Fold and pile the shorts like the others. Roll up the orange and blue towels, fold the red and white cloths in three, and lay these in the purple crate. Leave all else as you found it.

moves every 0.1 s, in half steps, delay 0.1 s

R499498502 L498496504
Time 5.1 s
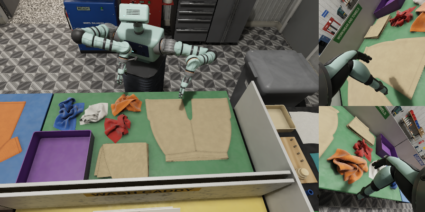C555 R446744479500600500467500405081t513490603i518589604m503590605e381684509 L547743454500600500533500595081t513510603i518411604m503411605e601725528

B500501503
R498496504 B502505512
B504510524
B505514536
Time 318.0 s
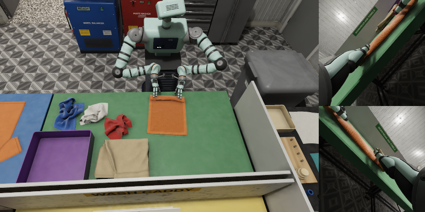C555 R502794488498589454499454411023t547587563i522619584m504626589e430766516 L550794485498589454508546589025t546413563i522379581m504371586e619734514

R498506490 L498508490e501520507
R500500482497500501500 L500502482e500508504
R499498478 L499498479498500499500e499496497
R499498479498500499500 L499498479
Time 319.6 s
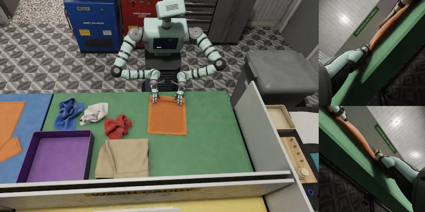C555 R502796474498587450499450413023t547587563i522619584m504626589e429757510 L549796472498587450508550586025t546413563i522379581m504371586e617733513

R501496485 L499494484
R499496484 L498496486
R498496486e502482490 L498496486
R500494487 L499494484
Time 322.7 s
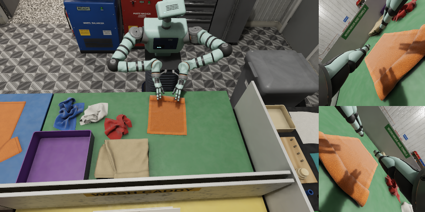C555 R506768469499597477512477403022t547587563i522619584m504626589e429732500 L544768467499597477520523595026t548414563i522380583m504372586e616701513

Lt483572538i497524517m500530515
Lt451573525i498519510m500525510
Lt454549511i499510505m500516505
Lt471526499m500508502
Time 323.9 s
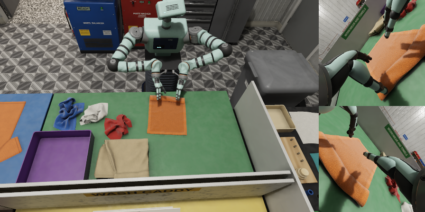C555 R506768469499597477512477403041t564556583i519604597m504614598e429732500 L544768467499597477520523595081t513511603i518411604m504410605e616701513

Ri499492504
Rt478480497
Rt492492498
Rt496496499
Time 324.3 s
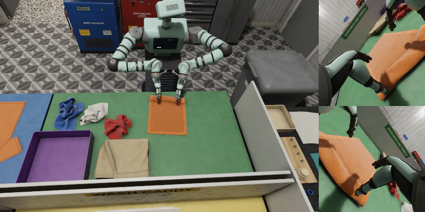C555 R506768469499597477512477403081t516493604i518590604m504590605e429732500 L544768467499597477520523595081t513511603i518411604m504410605e616701513

hold
Rt499500500
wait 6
R500498504i500499500m500499500 L501500503t500498501i500502501m500501500
R500506509496502500500t500505501i500495501m500494500 L501508507496500500500t500494501i500506501m500505500
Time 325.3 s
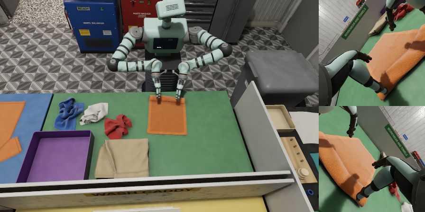C555 R506768469499597477512477403081t513489603i518590604m504590605e429732500 L544768467499597477520523595081t513511603i518411604m504410605e616701513

R499516515491502500500t500507501i500493501 L501516512491500500500t500491501i500507501m500505500e498516495
R500520518488500501500t500508501i500492501m500494500 L500520513489500499500i500506500m500505500
R500522518488500501500t500506500i500494500m500494500 L499520515489500499500t500494500i500505500m500505500
R502520519487500500500t500505500i500495500m500494500 L499520515488500501500i500504500m500506500
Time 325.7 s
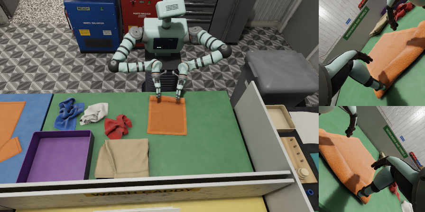C555 R506772471498596471511472405074t513496604i518582605m504584605e430736500 L544772468499596472520528594073t513502604i518419605m504415605e616704512

R502520519487500500500t500505500i500495500m500494500 L501522516488500501500t500495500i500505500m500505500
R501522521484500501500t500505500i500495500m500495500 L501522516487500500500i500505500m500505500
R500522518484500501500t500505500i500495500m500495500 L499520515487500500500t500495500i500505500m500505500
R501516512t500505500i500495500m500495500e503510504 L499516511m500505500
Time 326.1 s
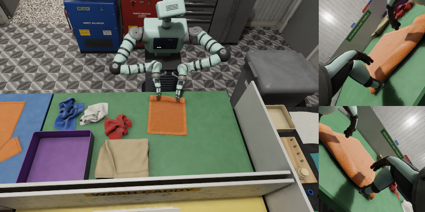C555 R507777474498592461511461408061t513503604i517575605m504576605e431743502 L544777471499593463520536591061t513497604i518425605m504422605e616711511

R500512504503500499500t500505500i500495500m500495500e501496498 L500514504502500501500t500496500m500501500
R499510502507500499500t500501500i500499500m500498500 L500510500506500501500t500492500i500504500m500502500
R499512502506500501500t500504500i500497500m500499500 L500512500507500499500t499496500m500505500
R500510500507500499500t500502500m499498500 L500510500507500499500
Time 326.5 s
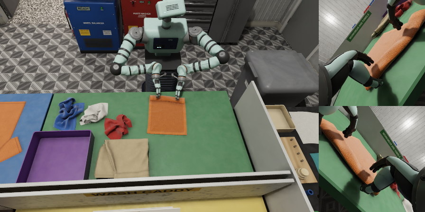C555 R507781475498592460511461409050t513508604i517570605m504571605e431745502 L544781472498593463520537591052t513492604i518428605m504426605e616715511

R499510502509500500500t500505500i500495500m499495500 L499510502507500499500t500499500m499500500
R500506500t500505500m500495500 L498504499504500500500t500494500i500504500m499500500e495494497
R499504497500500500500t500504500i500496500m500495500 L499504497t501492500i500506500m500501500e495498497
R500504496496500500500t500501500i500499500m501500500 L500504496496500500500t501490499i500507499m500503500e501506498
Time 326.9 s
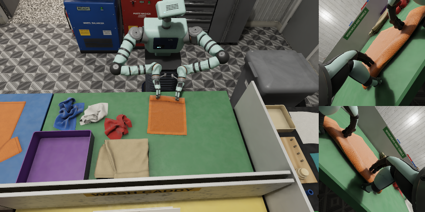C555 R507783475498594465511465407042t513512604i517566605m503567605e431744503 L544783472499594467520533592045t512488604i518432605m503429605e616714510

R500502496493500501500t500504500i500496500m500499500 L500502496493500501500t501494500m500504500e496512498
R499502497491500500500t501508499i500494499m500497500 L500500496491500500500t500493499i500506499m500505499
R499502497491500500500t501506499 L499498497491500500500t500497500i500503500m500504500
R501500498489500499500t501508499i500494499m500496499 L498498499489500499500t500494499i500505500m500505500
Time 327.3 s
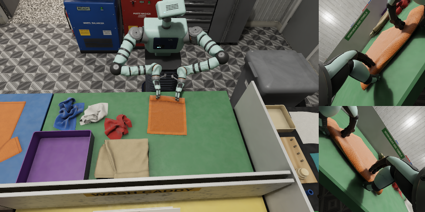C555 R507783474498592461511461408032t513518604i517561605m504565605e431745503 L544783471498593463520536591029t513478604i518439604m503433605e615716510

R500498500488500501500t500507499i500494499m500496499 L498498499488500501500t500494499i500505500m500504500
R500498500488500501500 L500498500488500501500m500504500
R500498500487500500500t500505499i500496500m500496500 L501498498487500500500t500495499i500504499m500504499
R498498499487500500500i500497500 L501498498484500501500i500504499
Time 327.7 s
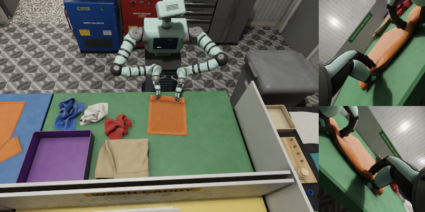C555 R507784473498589454511455412018t513526603i517554604m504560604e431747503 L544784470498590456520544588018t513472603i518445604m503438605e615719510

R498498499487500500500t500503500i500497500m500497500 L501500498484500501500t500497500m500503500
R501498498484500501500t500503500i500497500m500497500 L500500500482500500500t500497500i500503500
R500498500484500501500t500503500i500497500m500497500e507502499 L500500500482500500500i500503500m500502500
R500498500488500501500t500504499i500496499m500497500 L498498499487500500500t500497500i500504500m500503500
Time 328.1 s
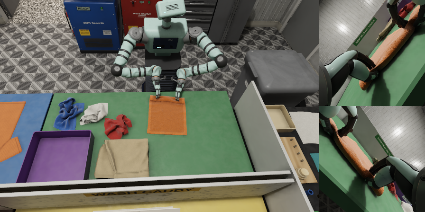C555 R507784472497583445512445417012t514529603i517551604m504556604e432749504 L544784469498584445519554582011t513468602i518448604m503442604e616724511

R500496500493500501500t500504499i500496499m500497500 L498496499493500501500t500497499
R500496500496500500500t500504499i500496499m500497500 L500496500496500500500t500496499i500504499m500503500
R498496499496500500500t500504499 L500496500494500499500t500496499i499505499
R498498499494500499500t500505499i500496499m500498500 L498496499493500501500t500496499m500502500e495500496
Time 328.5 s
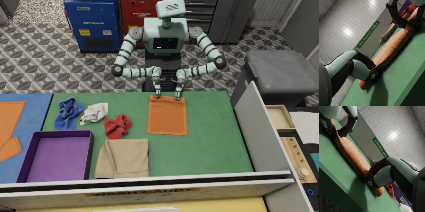C555 R507783472497579439512440421008t514531603i517550604m504553604e433749504 L544783468497580439519560578008t513467602i518449605m503445604e615727511

R500496500494500499500 L498496499493500501500t500495499
R500496500496500500500i500496499 L500496500i500506498m500502499
Rt500505499i500495499m500498500
Lt501495498
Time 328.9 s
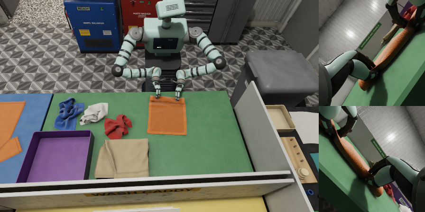C555 R507783471497577436512437423006t514532603i518549604m504551604e433750504 L544783468497577436519563575006t513467603i517449605m503446604e615728510

Rt500506499 Lm500502500
Rt500506498i499495498m500498499
Rt500507498i499494499
Rt500506498i500495499
Rt500505498
Rt500505499
R500496500504500500500t499503499i500497499m500499500 L500496500504500500500
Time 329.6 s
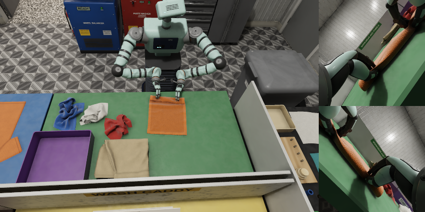C555 R507783471497577436512437423004t514532604i518548605m504549604e433750504 L544783468497577436519563575006t513467603i518449605m503448604e615728511

R500492496513500500500 L499492497513500500500
R499488493522500499500t499504499 L499486493522500499500
R499486493527500499500e493462488 L499484493527500499500
R500484491528500498500 L499484493528500498500t500494498
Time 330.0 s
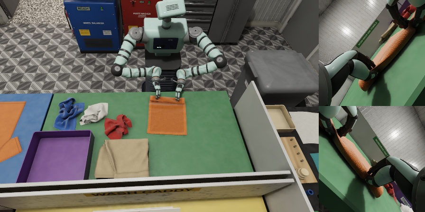C555 R507782470497583444512444418005t514531604i518548605m504549604e432747503 L544782467497583444519556581006t513467603i518450605m503448604e615723510

R499484488529500498500 L499486488530500497500e493444497
R498486486531500499500t499503499 L500486487532500497500e490444498
R499486484532500497500 L500484487532500497500e489448499
R501486485532500497500i500498500m500500501 L500486487531500499500e489454499
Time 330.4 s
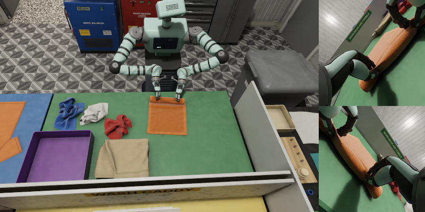C555 R506780468498593464511464407004t514531604i518548605m504549604e430738501 L544780465499593464520536591006t513467603i518450604m503448604e614711510

R500488487529500498500t500502500 L500488487529500500500
R499492488527500499500 L499492488527500499500
R499492488527500499500 L499492488528500498500
R499492488528500498500m500499500 L498492490528500498500
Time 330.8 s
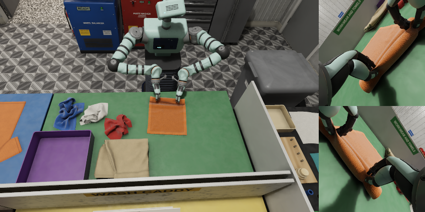C555 R506779465499599486511486402005t513531604i518547605m504549605e429732499 L544779462499599486520514597006t513467603i518450604m503448604e612703510

R499492488526500497500 L498492490527500499500
R499494488528500498500t500502500 L501494489527500499500
R499496488529500498500 L501496487528500498500
R499498488529500498500 L500496487529500498500
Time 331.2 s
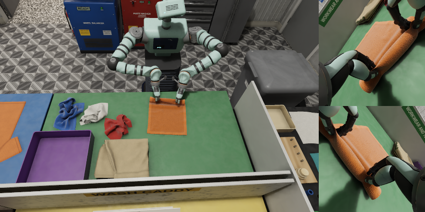C555 R506778463500600507511507401005t513530605i518547605m504548605e430729499 L544778460500600507520493598006t513467603i518450604m503448604e608698509

R499498488529500498500t500502499 L499498488529500498500
R499498488529500498500 L498500490529500498500i500505499
R499498488529500498500 L500500491532500497500
R501500489528500498500 L500500491529500498500
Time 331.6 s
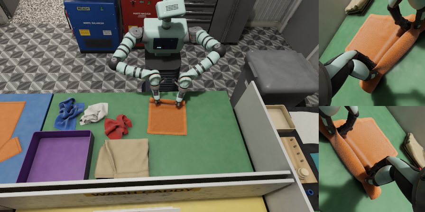C555 R506778461501596527511527404005t513530605i518547605m504548605e433727497 L543778458501597526520474595005t513467603i518450604m503448604e603698507

R501500489525500499500 L500500491527500499500
R500500491522500499500 L499502493525500499500t501493498
R499502493522500499500 L499500493523500498500
R499502493523500498500 L501502494523500498500i499505498m500501500
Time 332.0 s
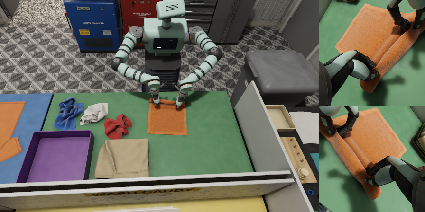C555 R506779458502587549511548413004t513530605i518547605m504548605e437727496 L543779456502587549520452585005t513468603i518451605m503448604e598704504

R499502493523500498500 L499502493522500499500
R500502496521500499500 L498502495520500500500t501492498
R501498498
R500496500502500501500 Lm500501500
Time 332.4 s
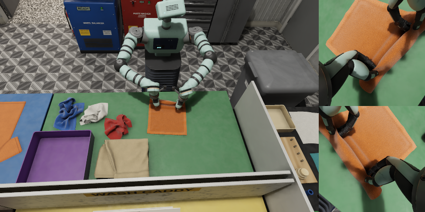C555 R506779457503577563512563423004t513530605i518547605m504548605e443728494 L543780454503577563520437576005t513468603i517451604m503449604e591710501

Lt501492497i500506498
Lm500502499
L501496503501500498500
hold
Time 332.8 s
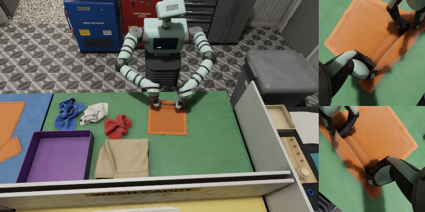C555 R506779457503577564512563424004t513530605i518547605m504548605e443727494 L543779454503577564519437575005t513467604i517451605m503449604e590710501

R500500496 L500500496
R499504488 L499502488
R499504484 L499504484
R499504484 L499506484
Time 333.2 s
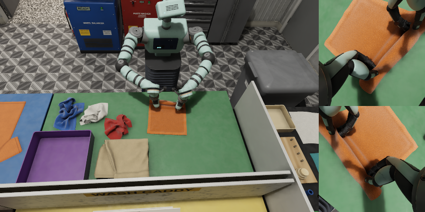C555 R506780456503577564512563424004t513530605i518547605m504548605e444728494 L543780453503577564519436575004t513467604i517451605m503449604e588711501

R499502488488500501500t500501500i500499500 L501502489487500500500t501495498i500505499m500501500e497498501
R500498496472500502500t500500499i500501500m500501500 L502498496472500502500t500501500i500501500m500500501e528474506
R499494502469500501500t500495500i500506500m500506500 L502494501468500503500t500507501i500497500m500497501
R499494502473500501500t500499500i500502500m500501500 L501494503472500502500t500506501i500498500m500499501
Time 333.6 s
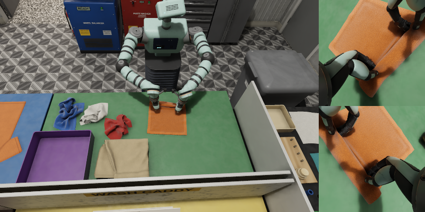C555 R506781452502582556512556418005t513530605i518547605m504548605e444728494 L543781449503582557519444581006t513468604i518450605m503449605e589710501

R501496498471500502500t500494500i499507500m500505500 L500496500473500501500t500509500i500494500m500496500
R500498500468500503500t500498500i500502500m500501500 L500498500469500501500t500504500i500498500m500499500
R499496502468500503500t500494500i500506500m500506500 L502496501466500502500t500505500i500496500m500496500
R499494502471500502500t500499500i500501500m500502500 L501494503470500503500t500502500i500498500m500498500
